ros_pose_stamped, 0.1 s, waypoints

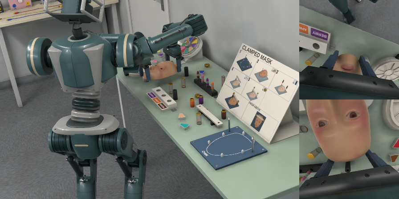R 387 -356 70, 2 -1 -100, 77 64 1, 96. L 275 -221 71, 5 -7 -100, 78 63 0, 64. Base. Camera -1713 -684 1024, 86 20 -47, 17 -98 -11
right_pose: {position: {x: 0.3867, y: -0.3562, z: 0.0703}, orientation: {x: 0.426, y: 0.905, z: 0.000, w: 0.010}}
right_gripper: {position: 0.0962}
left_pose: {position: {x: 0.2751, y: -0.2209, z: 0.0707}, orientation: {x: 0.432, y: 0.901, z: -0.020, w: 0.040}}
left_gripper: {position: 0.0637}
base: {forward: 0.0000, left: 0.0000, turn_left: 0.000}

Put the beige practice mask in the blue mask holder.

right_pose: {position: {x: 0.3866, y: -0.3495, z: 0.0949}, orientation: {x: 0.425, y: 0.905, z: 0.003, w: 0.003}}
right_gripper: {position: 0.0960}
left_pose: {position: {x: 0.2749, y: -0.2226, z: 0.0946}, orientation: {x: 0.438, y: 0.897, z: -0.024, w: 0.050}}
left_gripper: {position: 0.0597}
base: {forward: 0.0000, left: 0.0001, turn_left: 0.000}
